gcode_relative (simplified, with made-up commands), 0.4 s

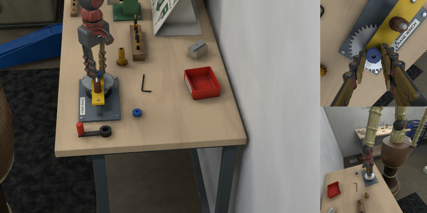R 514 57 101, 0 0 -100, -96 -29 0, 29. Camera 69 -1293 1181, 34 67 -66, 90 -44 1

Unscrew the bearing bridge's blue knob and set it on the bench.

G91 G1 X-0.2 Y0.2 Z0.3 A0.3 B0.2 C47.7 S19.6
